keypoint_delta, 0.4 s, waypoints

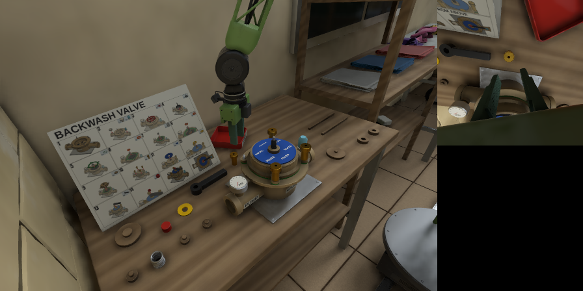R 17 419 622, -1 100 0, 48 0 88, 39. Base. Camera 529, -6 57 82, 99 11 0

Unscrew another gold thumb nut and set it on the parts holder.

R542458473475499526524499475 B500500500
